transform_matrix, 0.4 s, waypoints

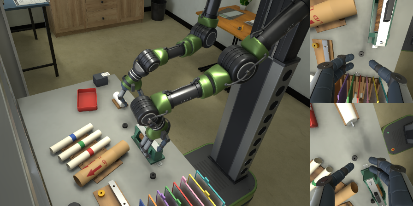R 547 -179 127, 0 0 -100, -94 34 0, 34, tips 0 -26 145, 12 25 146, -12 25 147. L 612 120 136, 7 -2 -100, -100 2 -7, 34, tips 0 26 146, 12 -25 147, -12 -25 146. Base. Camera 1007 665 921, -44 -63 -63, -85 53 7
right matrix: -0.340 -0.941 0.000 0.547 -0.940 0.340 -0.004 -0.179 0.004 -0.001 -1.000 0.127; gripper: 0.034; thumb: 0.000 -0.026 0.145; index: 0.012 0.025 0.146; middle: -0.012 0.025 0.147
left matrix: -0.018 -0.997 0.074 0.612 -1.000 0.017 -0.021 0.120 0.020 -0.074 -0.997 0.136; gripper: 0.034; thumb: 0.000 0.026 0.146; index: 0.012 -0.025 0.147; middle: -0.012 -0.025 0.146
base: 0.000 0.000 0.000

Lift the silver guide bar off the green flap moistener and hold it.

right matrix: -0.340 -0.940 0.000 0.547 -0.940 0.340 -0.005 -0.180 0.004 -0.002 -1.000 0.128; index: 0.012 0.026 0.146; middle: -0.012 0.026 0.146
left matrix: -0.834 -0.552 0.030 0.595 -0.552 0.832 -0.058 0.082 0.007 -0.064 -0.998 0.138; gripper: 0.035; thumb: 0.000 0.027 0.145; middle: -0.012 -0.026 0.146
